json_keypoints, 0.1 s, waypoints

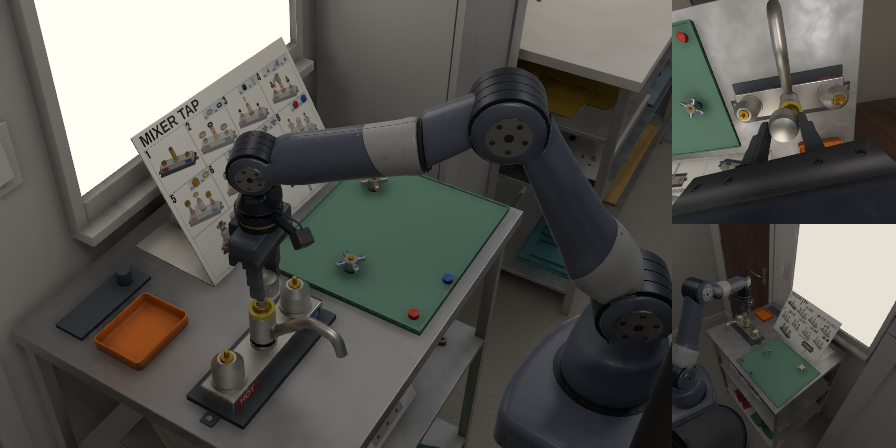R 512 294 1017, -1 -1 -100, -26 96 -1, 39. Base. Camera -145 928 1917, 48 -59 -65, -77 -64 1
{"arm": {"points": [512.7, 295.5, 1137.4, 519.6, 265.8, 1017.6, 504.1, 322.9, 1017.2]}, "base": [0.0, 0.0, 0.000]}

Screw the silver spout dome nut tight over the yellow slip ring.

{"arm": {"points": [513.1, 306.5, 1131.7, 519.4, 285.8, 1011.7, 506.0, 326.9, 1011.7]}, "base": [1.0, 0.1, 0.000]}
